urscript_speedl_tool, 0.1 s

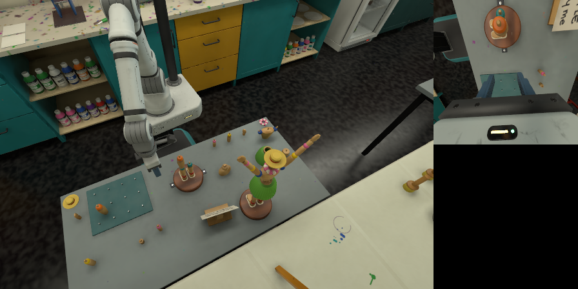R -228 740 409, 1 100 0, 45 0 -89, 50. Base. Camera 1662, 1 82 57, 100 -1 0

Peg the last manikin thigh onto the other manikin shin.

speedl(in_tool([-0.257, -0.001, 0.073, 0.00, 0.00, 0.00]), a=5)
rq_move(139)
set_base([0.000, 0.000, 0.00])
